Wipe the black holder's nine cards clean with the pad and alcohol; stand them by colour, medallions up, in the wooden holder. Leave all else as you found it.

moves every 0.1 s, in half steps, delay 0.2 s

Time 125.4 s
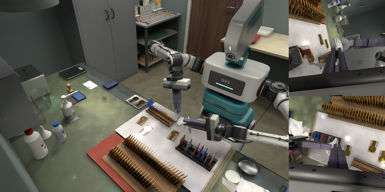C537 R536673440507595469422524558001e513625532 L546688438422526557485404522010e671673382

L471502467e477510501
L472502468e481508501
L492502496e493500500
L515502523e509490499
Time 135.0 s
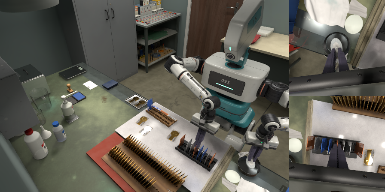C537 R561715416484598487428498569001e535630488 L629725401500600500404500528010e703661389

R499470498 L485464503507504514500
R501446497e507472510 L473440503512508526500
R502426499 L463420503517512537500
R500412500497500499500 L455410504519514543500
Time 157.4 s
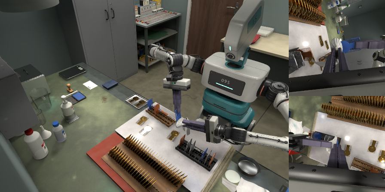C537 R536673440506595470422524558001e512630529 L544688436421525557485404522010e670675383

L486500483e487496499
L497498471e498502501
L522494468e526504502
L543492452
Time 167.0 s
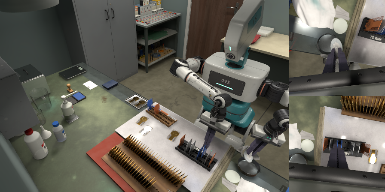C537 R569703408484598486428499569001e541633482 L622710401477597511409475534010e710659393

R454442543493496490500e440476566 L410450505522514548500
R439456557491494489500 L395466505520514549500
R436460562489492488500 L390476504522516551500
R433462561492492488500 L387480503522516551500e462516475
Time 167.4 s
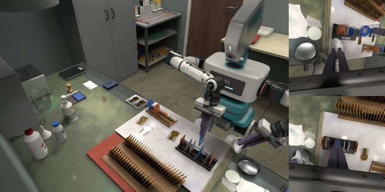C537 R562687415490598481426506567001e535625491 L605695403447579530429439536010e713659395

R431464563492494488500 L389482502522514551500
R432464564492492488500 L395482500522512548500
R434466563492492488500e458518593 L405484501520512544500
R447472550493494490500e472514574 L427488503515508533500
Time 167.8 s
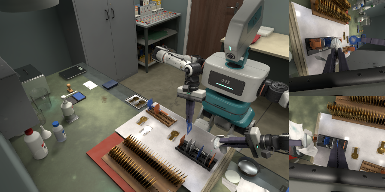C537 R547679429500596473423518562001e519626512 L581691403428549549462413530010e704663389

R464480536496496493500e484510552 L453492502510504522500
R483488518e494504523 L479496502505502511500
hold
R500500500 L500500500
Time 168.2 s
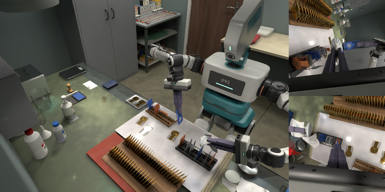C537 R536673439508594468422526557001e511630529 L567688403422526557484404522010e692672386

hold
hold
hold
hold
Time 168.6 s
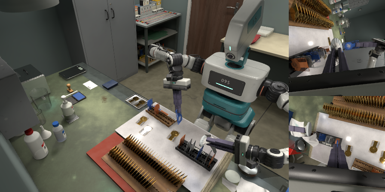C537 R536673439508595468422526557001e511630530 L566688403422526557484404522010e691672385

hold
hold
hold
hold
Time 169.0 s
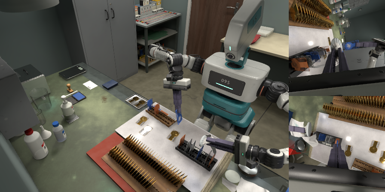C537 R536673439508595468422525557001e511630530 L566688403422526557484404522010e691672385

hold
L491498518e493512500
L477498542e486520500
L463496563e476514497
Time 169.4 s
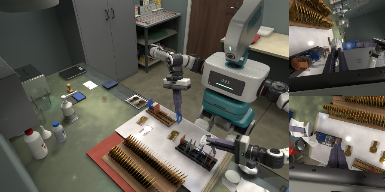C537 R536673439508595468422525557001e511630530 L566688403422526557484404522010e691672385

L455496580e466500492
L449496586
L450494584
L455498573
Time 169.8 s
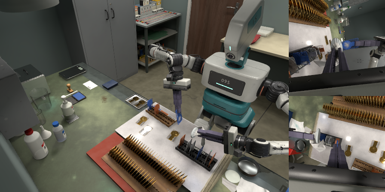C537 R536673439508595469422525557001e511630530 L558687419422526557484404522010e686675385

L459502558
L468506538
L476506518
L478506503
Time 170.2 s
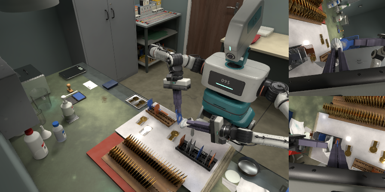C537 R536673439508595469422525557001e511630530 L548687433422526557484404522010e675674383

L478504500
L502504521
L523502538e515482497
L512500521
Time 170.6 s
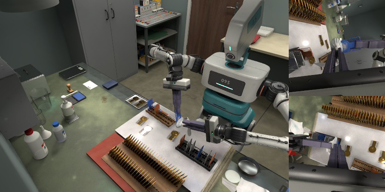C537 R535673439506595469422524558001e511630530 L544688435422526557484404522010e670675383

L486502486
L471504467
L472502468
L492500496
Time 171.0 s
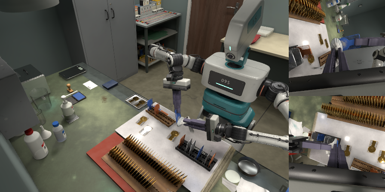C537 R535673439506595469422524558001e512630529 L544688436422526557485404522010e671674383

L514502524
L527502540
L525502538
L506502513
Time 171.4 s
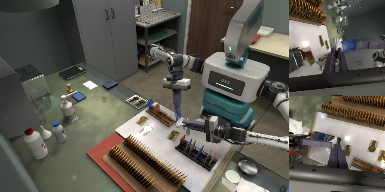C537 R536673440506595470422523558001e512630529 L544688436422525557484404522010e670674383

L483500482
L470502465e472508502
L472502468e478500500
L492502496
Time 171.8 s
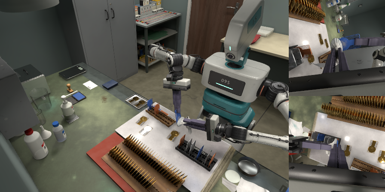C537 R535673439506595469422524558001e512630529 L544688436422525557485404522010e671674383

L515502523
L527500540
L524502539
L504502514
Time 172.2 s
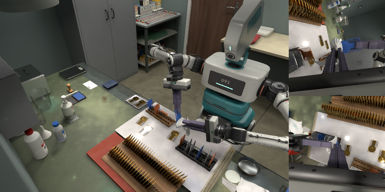C537 R536673440506595470422523558001e512630529 L544688436422525557484404522010e670674383

L489502483
L497498471
L521492467
L543492452
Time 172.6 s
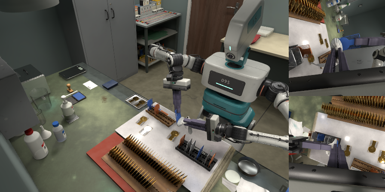C537 R536673439506595469422524558001e512630529 L545688436422526557485404522010e671674383

R500500500499500498500 L552496437
L548500425e553502508
L546502421
L546504421
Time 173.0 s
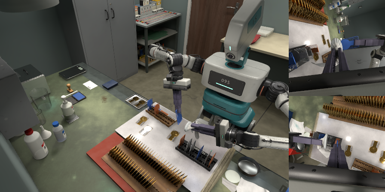C537 R536673439508595468422525557001e511630530 L554687424422526557484404522010e680675384

L543504424
L536502438
L525502457
L512502478
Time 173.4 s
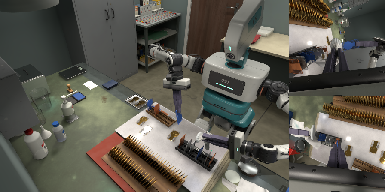C537 R536673439508595468422526557001e511630530 L564688407422526557484404522010e689675385

L503500493
hold
hold
hold
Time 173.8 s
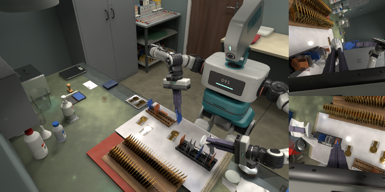C537 R536673439508595468422526557001e511630530 L566688403422526557484404522010e691676386

hold
hold
hold
hold
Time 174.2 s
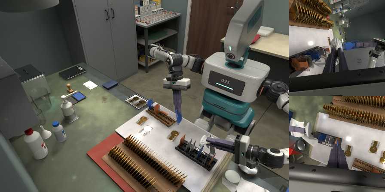C537 R536673439508595468422526557001e511630530 L566688403422526557484404522010e691675386

hold
hold
hold
hold
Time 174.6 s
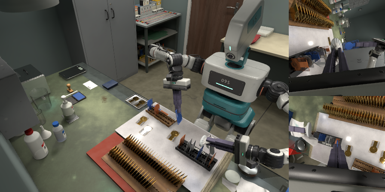C537 R536673439508595468422526557001e511630530 L566688403422526557484404522010e691675386

hold
hold
R514508486501502502500 L514496486494500494500
R531518470503504505500 L531492470488500486500
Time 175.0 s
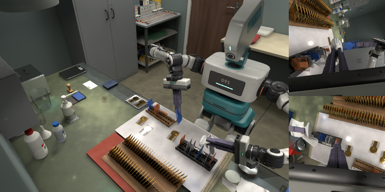C537 R536673439508595468422526557001e511630530 L566688403422526557484404522010e691675386

R548528454508504509500 L549486451482500476500e512454497
R561534443509506511500 L561482440477502469500e507448496
R567538439508508512500 L568480433475502466500e502450496
R567538439508508512500 L568480433475500466500
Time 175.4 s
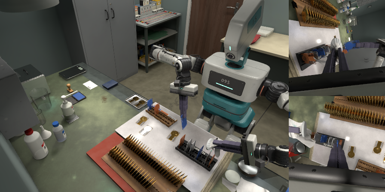C537 R544678431502596473423519561001e514628521 L574686395427542554472409532010e693670386

R564538438509508511500 L568478433476500468500
R566538440509506511500 L568480436476500468500
R562544442508506512500e576502416 L556484446480500473500
R555550449507506510500e574510427 L538488463487500480500
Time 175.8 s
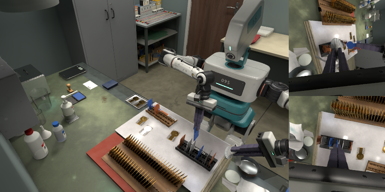C537 R559686418493598480426508566001e527626500 L590681380440567544452426547010e693660385

R536566467506504508500e548524449 L519494482493500490500
R516582485503502505500e519534468 L506498494
R504582495502500503500e502534482
R502572499
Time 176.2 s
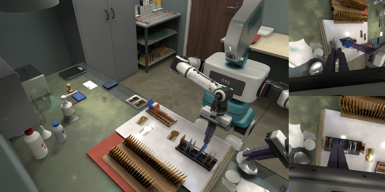C537 R569699408485598486428498569001e542629484 L597679374449578537443437553010e690656384

R500554500
R498538501
R498526501
R500516500
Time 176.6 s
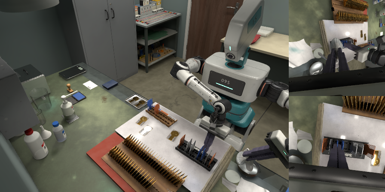C537 R569714408483598487428497569001e542636480 L597679374449578537443437553010e690656384

R500508500
hold
hold
hold
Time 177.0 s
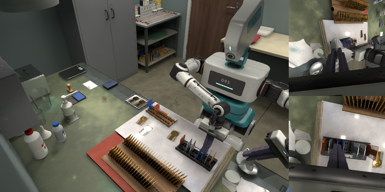C537 R569717408483598487428497569001e541638480 L597679374449578537443437553010e690656384

hold
hold
hold
R500500500500500500512
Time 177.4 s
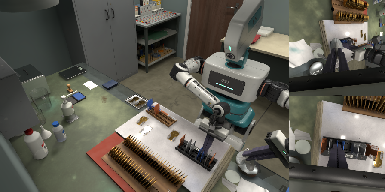C537 R569717408483598487428497569001e541638480 L597679374449578537443437553010e690656384

hold
hold
hold
hold
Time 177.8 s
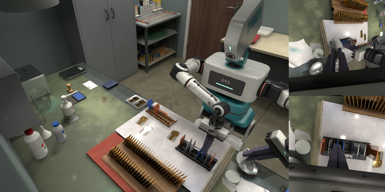C537 R569717408483598487428497569001e541638480 L597679374449578537443437553010e690656384

hold
R500492500
R500474500
R502456496
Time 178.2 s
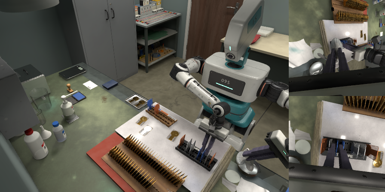C537 R569717408483598487428497569013e541638480 L597679374449578537443437553010e690656384

R509444492
R516454487e524478493
R521480481e528490488
R519500482
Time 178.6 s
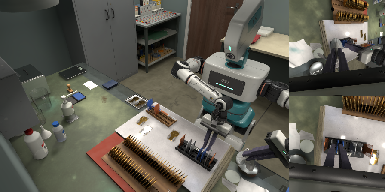C537 R570707407484598487428497569013e542635480 L597679374449578537443437553010e690656384

R511504491
hold
R500500500497500499500
hold
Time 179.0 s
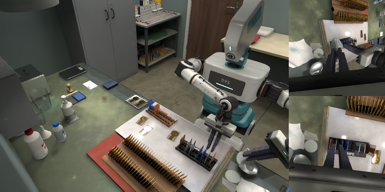C537 R573706404483598487428497569013e547634478 L597679374449577537443437553010e690656384

hold
R502508499
R502516496
R502528496
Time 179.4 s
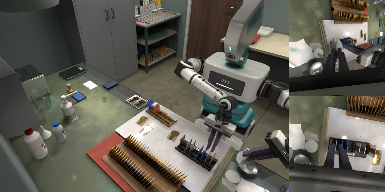C537 R573706404484598486428498569013e547634478 L597679374449577537443437553010e690656384

R500534500
R499532503
R496522505
R497510502
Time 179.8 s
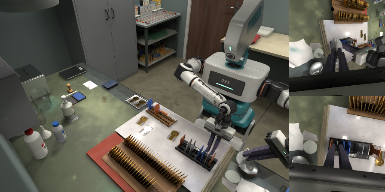C537 R574713404484598486428498569013e547637477 L597679374449578537443437553010e690656384

hold
R500500500
R500500500502500499487
R500500500
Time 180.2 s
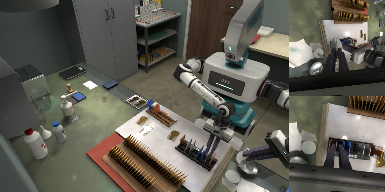C537 R573715404484598486428498569013e546638477 L597679374449578537443437553010e690656384

R500500500500500500500
hold
R500500500
hold
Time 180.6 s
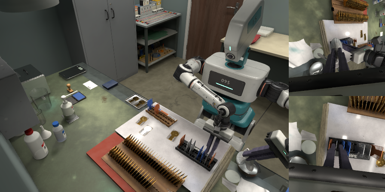C537 R573715404484598487428497569005e546638477 L597679374449577537443437553010e690656384

hold
hold
R500486500
R500468500
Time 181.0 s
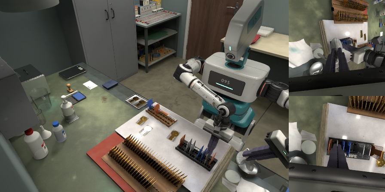C537 R573715404484598487428497569001e546638477 L597679374449578537443437553010e690656384

R499442498e506470508
R499420498499500498500e506460513
R497406502498500497500e502458518
R489408509495500496500e491460525 L498502504
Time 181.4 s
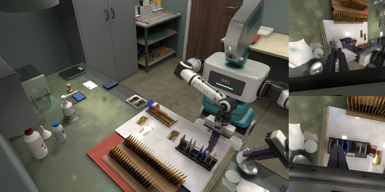C537 R573705404484598487428498569001e546635478 L597679374449577538443437553010e690656384

R470430527494498494500e458468545 L484504515504500507500
R448454549493494490500e427480563 L468510531510500515500
R436470562492492488500e411490583 L450516548518500524500
R430480568491492489500e410502593 L437520561523500531500
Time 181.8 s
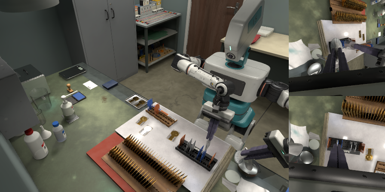C537 R569688408488598482427503568001e543626484 L594679376446575539445434551010e691656384

R428482569491492489500e417510599 L432520567524500532500
R427482570492494488500e427516599 L432518567525500534500
R427480570492494488500e438522601 L432518567525500534500
R429482566492492488500e450526598 L434520563524500532500
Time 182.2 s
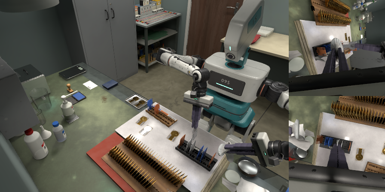C537 R553683423498597474424515563001e523626505 L581684389432554550462416539010e693663385

R443486555493494490500 L448516551520500527500
R461488538496496493500 L464510536515500519500
R480494520 L482504517508500509500
L494500506502500503500
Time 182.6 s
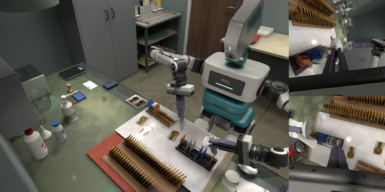C537 R539679437507594468422525558001e512631526 L568688402423529557482405524010e692673386

L500500500
hold
hold
hold
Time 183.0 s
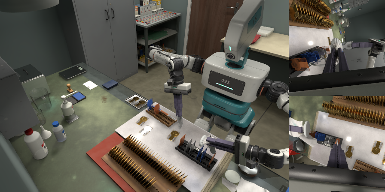C537 R538679438508594468422526557001e510633529 L566688403422526558485404522010e691675386

hold
hold
hold
hold
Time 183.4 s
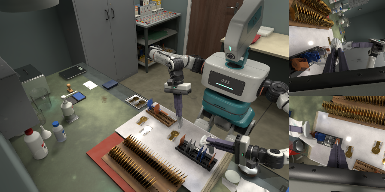C537 R538679438508595468422526557001e510632529 L566688403422526558485404522010e691675386

L489498519
L477498542
L463498563e479498494
L455498578e468498492
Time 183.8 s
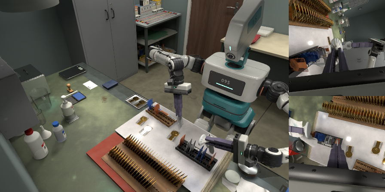C537 R538679438508595468422526557001e510632529 L565688406423526558485404522010e690675386

L451498585e460496490
L452498583
L454500571
L459504558
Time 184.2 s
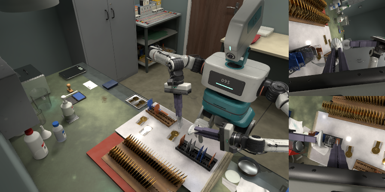C537 R538679438508595468422525557001e510632529 L555687423423526558485404523010e683675384

L468506538
L477506520
L478504503
L478502500
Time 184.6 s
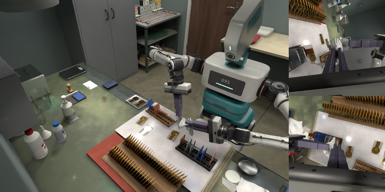C537 R537679438508595468422525557001e510632529 L546688434423526558485404522010e673675383

L501504519
L521504539
L510500522e505486497
L486496490
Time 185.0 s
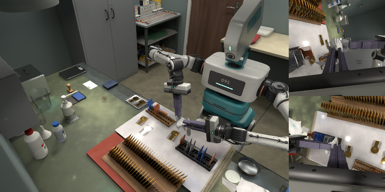C537 R537679439507595469422524558001e510632529 L545689436422525557485404522010e671675383

L468492471
L470492469
L492498496
L513506523
